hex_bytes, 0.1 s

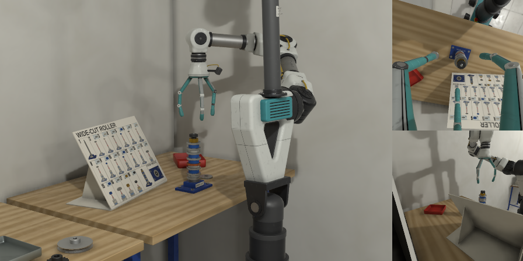R 9 315 2135, 0 100 0, -78 0 -62, 124, tips 0 -68 200, 60 34 200, -60 34 200. Base. Camera 606, 0 17 98, 100 0 0

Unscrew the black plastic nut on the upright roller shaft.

7F583184C80080080C6718008308007D57ED80082B7ED800800800800
